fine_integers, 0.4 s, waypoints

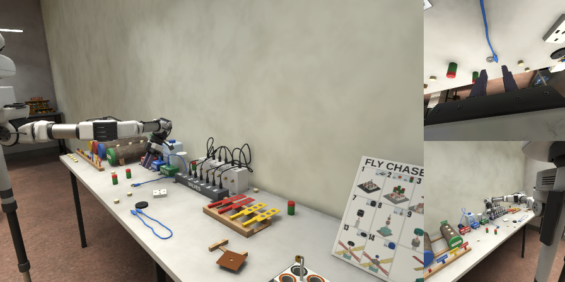R 741 74 97, -51 -12 -85, 23 -97 0, 32. Base. Camera 597 -1282 504, 34 91 -22, 93 -36 -4
74103,7375,9656,29455,3403,-8295,3249,0,0,0

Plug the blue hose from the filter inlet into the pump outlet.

73114,6468,8056,29346,3432,-8433,3249,11,-27,-1
